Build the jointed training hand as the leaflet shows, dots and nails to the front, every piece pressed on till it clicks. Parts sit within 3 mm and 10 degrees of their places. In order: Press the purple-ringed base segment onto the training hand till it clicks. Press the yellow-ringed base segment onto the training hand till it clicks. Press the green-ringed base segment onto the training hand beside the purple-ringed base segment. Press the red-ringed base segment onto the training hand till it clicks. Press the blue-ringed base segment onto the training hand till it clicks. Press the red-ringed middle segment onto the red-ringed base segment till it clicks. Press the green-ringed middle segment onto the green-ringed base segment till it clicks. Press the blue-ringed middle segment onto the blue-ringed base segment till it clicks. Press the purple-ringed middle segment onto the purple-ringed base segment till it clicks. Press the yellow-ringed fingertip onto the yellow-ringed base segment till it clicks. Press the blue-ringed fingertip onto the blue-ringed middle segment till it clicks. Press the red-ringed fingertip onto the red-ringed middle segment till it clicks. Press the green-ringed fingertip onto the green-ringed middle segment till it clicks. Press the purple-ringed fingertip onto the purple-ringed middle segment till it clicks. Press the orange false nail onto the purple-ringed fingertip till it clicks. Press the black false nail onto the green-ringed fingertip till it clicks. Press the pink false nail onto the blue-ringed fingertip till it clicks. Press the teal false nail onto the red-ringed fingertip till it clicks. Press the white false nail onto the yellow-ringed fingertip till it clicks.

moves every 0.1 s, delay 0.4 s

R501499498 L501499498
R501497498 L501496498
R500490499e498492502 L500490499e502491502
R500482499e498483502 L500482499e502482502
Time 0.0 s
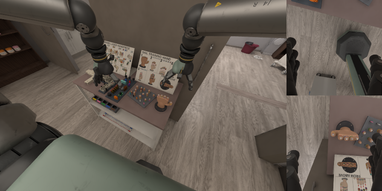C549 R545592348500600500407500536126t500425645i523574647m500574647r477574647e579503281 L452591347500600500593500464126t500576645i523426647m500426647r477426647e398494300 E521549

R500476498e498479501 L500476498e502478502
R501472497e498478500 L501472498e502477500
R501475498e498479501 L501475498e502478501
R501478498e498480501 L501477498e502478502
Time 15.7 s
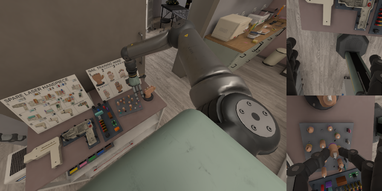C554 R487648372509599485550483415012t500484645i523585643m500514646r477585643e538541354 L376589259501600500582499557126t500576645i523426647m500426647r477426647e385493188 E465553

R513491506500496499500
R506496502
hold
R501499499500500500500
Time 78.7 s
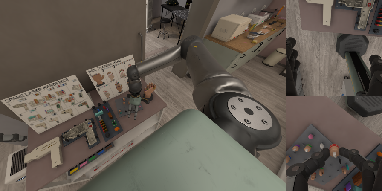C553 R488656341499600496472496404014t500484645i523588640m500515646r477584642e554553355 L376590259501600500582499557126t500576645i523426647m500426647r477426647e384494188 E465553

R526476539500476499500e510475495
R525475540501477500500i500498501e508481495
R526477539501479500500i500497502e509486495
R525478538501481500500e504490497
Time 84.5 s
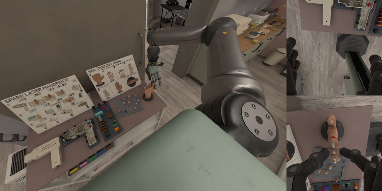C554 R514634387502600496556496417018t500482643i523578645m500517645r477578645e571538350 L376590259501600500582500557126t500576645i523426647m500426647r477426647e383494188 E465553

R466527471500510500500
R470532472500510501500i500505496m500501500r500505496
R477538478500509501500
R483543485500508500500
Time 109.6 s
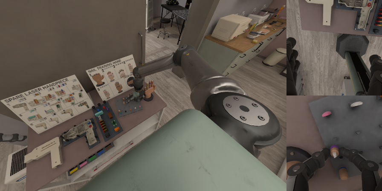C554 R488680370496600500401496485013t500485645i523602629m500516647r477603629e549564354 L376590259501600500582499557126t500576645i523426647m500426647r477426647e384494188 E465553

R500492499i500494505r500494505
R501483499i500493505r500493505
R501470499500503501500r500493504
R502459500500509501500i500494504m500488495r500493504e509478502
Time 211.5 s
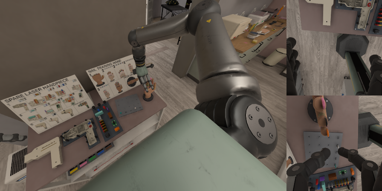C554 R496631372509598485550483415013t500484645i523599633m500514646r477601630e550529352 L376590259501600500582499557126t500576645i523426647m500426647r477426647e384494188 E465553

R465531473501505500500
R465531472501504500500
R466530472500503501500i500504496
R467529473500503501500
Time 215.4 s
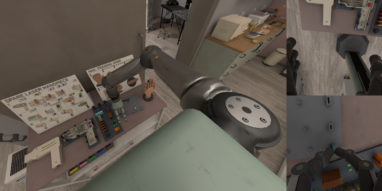C554 R453677339506599485537484408000t500491645i523600631m500508647r477601630e510561347 L376590259501600500582499557126t500576645i523426647m500426647r477426647e384494188 E465553

R525462518500498500500t500512494i500495503m500482491r500494504
R531463521500497500500i500497502r500496503
R534464524499497500500r500497502
R534466525499497499500r500495503
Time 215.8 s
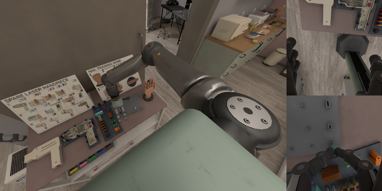C554 R455670340506599486536485408000t500492645i523596635m500507646r477597634e512556349 L376590259501600500582499557126t500576645i523426647m500426647r477426647e384494188 E465553

R534465526500497499500i500502499r500497502
R535465525500496500500r500497502
R534467524500496500500r500497502e529478499
R535466525500496499500r500498501e526478497
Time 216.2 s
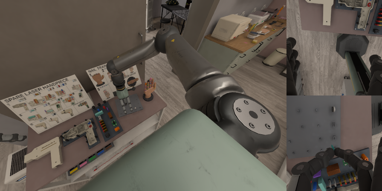C554 R466654349506599486540485410000t500492644i523587641m500507646r477591639e526544353 L376590259501600500582499557126t500576645i523426647m500426647r477426647e384494188 E465553

R534466524500496499500e523479495
R534466525500497500500
R534466524500497500500r500499501
R534466524500496499500
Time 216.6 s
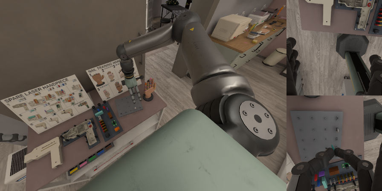C554 R481639361506599486545485412000t500492644i523588641m500507646r477587641e541534353 L376590259501600500582499557126t500576645i523426647m500426647r477426647e384494188 E465553

R534465525500496499500
R533467525500497500500r500503498
R535475525500498500500
R535485525500498499500e506493496
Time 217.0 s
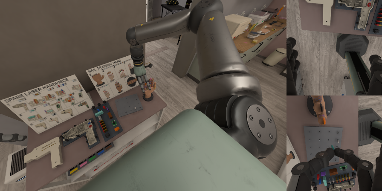C554 R496624372507599487550485415000t500492644i523589640m500507646r477586642e553525351 L376590259501600500582499557126t500576645i523426647m500426647r477426647e384494188 E465553

R526505519500498499500e501501500
R514522510500498499500e498510504
R506523503e497511505
R502516501
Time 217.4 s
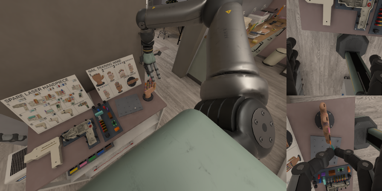C554 R511611383508599487554485417000t500492644i523589640m500507646r477586642e561520348 L376590259501600500582499557126t500576645i523426647m500426647r477426647e384494188 E465553

R500507499501500500500
hold
R501499498
hold
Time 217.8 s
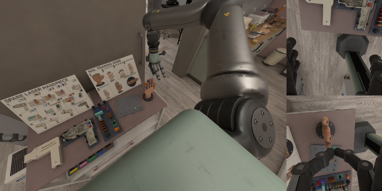C554 R518617389509599486556484419000t500492644i523589640m500507646r477586642e562523348 L376590259501600500582500557126t500576645i523426647m500426647r477426647e384494188 E465553

hold
hold
R500499499
R499499498
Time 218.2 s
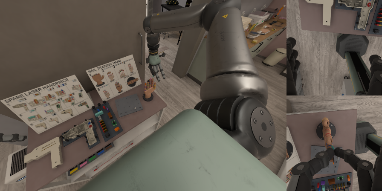C554 R519619389509599487556484418000t500492644i523589640m500507646r477586642e562524349 L376590259501600500582500557126t500576645i523426647m500426647r477426647e384494188 E465553

hold
hold
hold
R501502498
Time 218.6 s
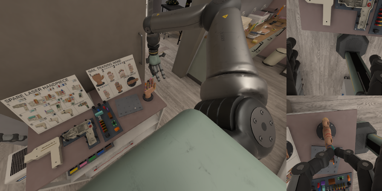C554 R519619389509599487556484418000t500492644i523589640m500507646r477586642e562524349 L376590259501600500582500557126t500576645i523426647m500426647r477426647e384494188 E465553

R502504498499500500500
R502506497
R502507497
R502508498
R501507499
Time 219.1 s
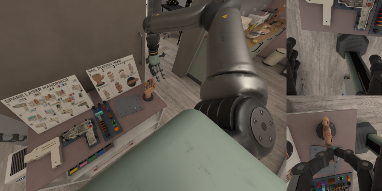C554 R518620389509599487556484418000t500492644i523589640m500507646r477586642e562524349 L376590259501600500582500557126t500576645i523426647m500426647r477426647e384494188 E465553

R500505499
R500504499
R500503500
R499502500
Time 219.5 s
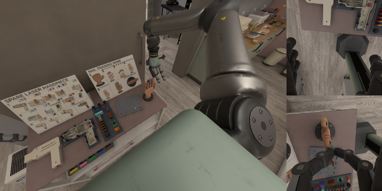C554 R519623388509599486556483419000t500492644i523589640m500507646r477586642e562526349 L376590259501600500582500557126t500576645i523426647m500426647r477426647e384494188 E465553

R500502500
R500502499
R500502499
R500502499
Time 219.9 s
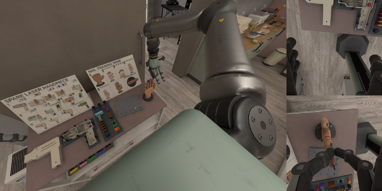C554 R519626388509599486556483419000t500492644i523589640m500507646r477586642e562527350 L376590259501600500582500557126t500576645i523426647m500426647r477426647e384494188 E465553

hold
R500501499
hold
hold
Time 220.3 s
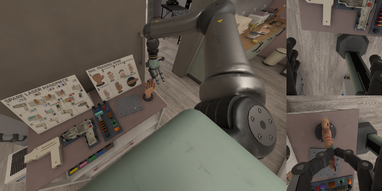C554 R518627389509599486556483419000t500492644i523589640m500507646r477586642e561527350 L376590259501600500582500557126t500576645i523426647m500426647r477426647e384494188 E465553

hold
Rt500506498m500491496r500501499
Rt500499500m500499500r500501500
Rm500501500
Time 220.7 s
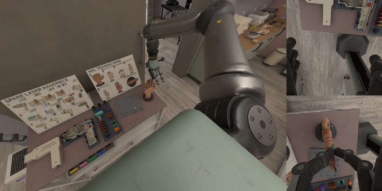C554 R518628389509599486556483419000t500492644i523589640m500507646r477586642e561528350 L376590259501600500582500557126t500576645i523426647m500426647r477426647e384494188 E465553

Rr500501499
Rt500500499m500501499
R501499499t500499500i500501499
Rt500495500m500504500r500499501
Rm500504500
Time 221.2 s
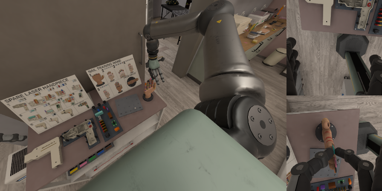C554 R518628389509599486556483419000t500490645i523589640m500508646r477586642e561528350 L376590259501600500582500557126t500576645i523426647m500426647r477426647e384494188 E465553

Ri500504497r500504497
Ri500508494r500508494
Ri500510493r500513490
Ri500509493m500501501r500513490
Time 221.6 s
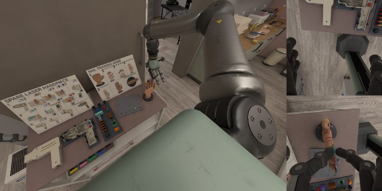C554 R518628389509599486556483419005t500488644i523589640m500511646r477586642e561528350 L376590259501600500582500557126t500576645i523426647m500426647r477426647e384494188 E465553

R500498499t500499501i500506495r500509493
R500496499
R500494499t500499500i500502498r500504496
R501494499
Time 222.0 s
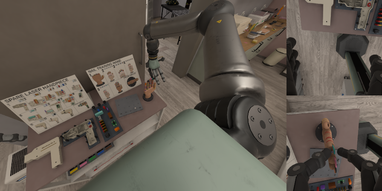C554 R518628389509599486556483419010t500486644i523597634m500513646r477591638e561528350 L376590259501600500582500557126t500576645i523426647m500426647r477426647e384494188 E465553

R501495498
hold
R500498499
Rt500501500m500498500r500508493
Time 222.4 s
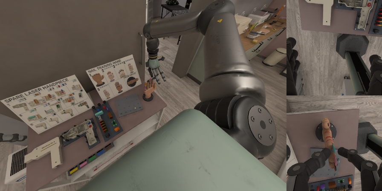C554 R518626389509599486556483419012t500485645i523602630m500514647r477595636e561527350 L376590259501600500582500557126t500576645i523426647m500426647r477426647e384494188 E465553

Rt500504500m500494500
hold
Rt500504500m500494499
Rt500504500m500494499
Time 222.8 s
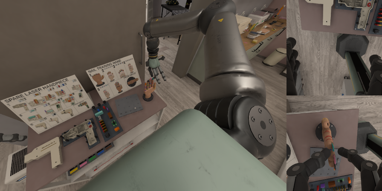C554 R518625389509599486556484419012t500484645i523602629m500514647r477595636e561527350 L376590259501600500582500557126t500576645i523426647m500426647r477426647e384494188 E465553

Rt500504500m500496500
R501500499t500504500
R501503499t500505500
R500505499t500505498i500499501m500491496r500503497
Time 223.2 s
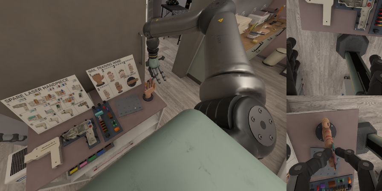C554 R518625389509599486556483419002t500488645i523602629m500508647r477599633e561527350 L376590259501600500582500557126t500576645i523426647m500426647r477426647e384494188 E465553

R500506499t500505497i500495504m500489495r500501499
R501507499t500504498i500494505m500490496
R501508499r500501499
Ri500496503m500489495r500501499
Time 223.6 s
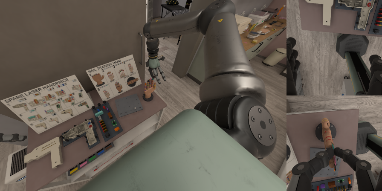C554 R518626389509599486556483419000t500492645i523602629m500506647r477599632e561527350 L376590259501600500582500557126t500576645i523426647m500426647r477426647e384494188 E465553

R500504499t500506497i500497503m500488494r500501499
Ri500496503m500486493r500501499
Rt500507497m500484493r500501499
Ri500499500m500482492r500501499
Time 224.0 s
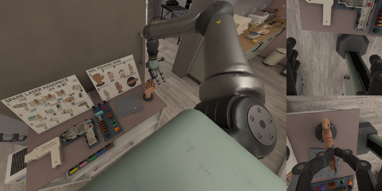C553 R518628389509599486556484419000t500492644i523597634m500506647r477597634e561528351 L376590259501600500582499557126t500576645i523426647m500426647r477426647e383494188 E465553

Rt500508497i500498501m500481491r500501499
R501505499t500509496i500497502m500480490
R501507499t500510496i500496503m500478489
R501507499t500511495i500496502m500477488r500502498
R501507499
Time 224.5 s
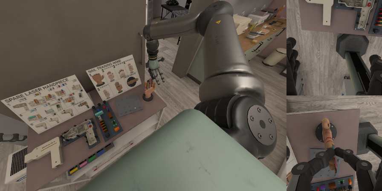C553 R518628389509599486556484419000t500492644i523593637m500507647r477593637e561528351 L376590259501600500582499557126t500576645i523426647m500426647r477426647e383494188 E465553

R501508499t500512495i500497501m500475487r500502498
Rt500512494i500498501m500474485r500503498
Rt500514493i500498502m500473485r500503498
R501508499
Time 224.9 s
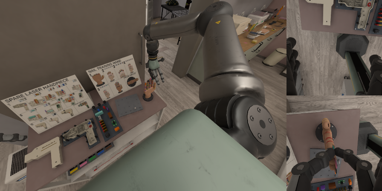C553 R518628390509599486556484419000t500493644i523588640m500507647r477591639e561529351 L376590260501600500582499557126t500576645i523426647m500426647r477426647e383494189 E465553

Rt500515493i500497502m500471484r500501499
Rt500516492m500470482r500499500
hold
Rt500517491i500497501m500468481r500496503
